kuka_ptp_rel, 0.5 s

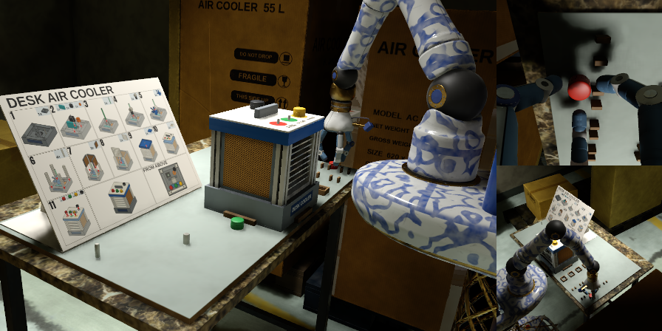R joints 37 36 0 116 0 28 -98, 385 -250 44, 0 0 -100, 49 87 0, 43, tips 0 -29 146, 25 15 146, -27 15 146. Torso joints 540. Base. Camera -36 998 437, 48 -82 -32, -85 -52 6

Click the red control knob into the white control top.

PTP_REL {A1 0.00, A2 1.51, A3 0.08, A4 -0.21, A5 -0.07, A6 -1.32, A7 0.13}
GRIP(29.4)
SET_thumb({thumb_x 0.0, thumb_y 5.3, thumb_z 0.0})
SET_index({index_x -3.3, index_y -1.9, index_z 0.6})
SET_middle({middle_x 3.7, middle_y -2.4, middle_z 0.0})
